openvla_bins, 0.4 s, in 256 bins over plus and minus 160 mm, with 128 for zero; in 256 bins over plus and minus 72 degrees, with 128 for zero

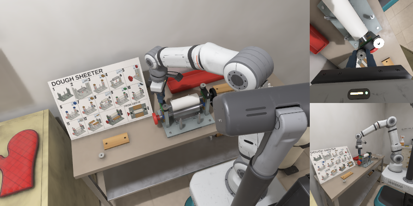R 30 -24 1046, 11 65 75, -27 75 -61, 25. Base. Camera 1697, -10 -65 -75

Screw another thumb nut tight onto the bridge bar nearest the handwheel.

130 128 129 128 131 130 0 128 128 128
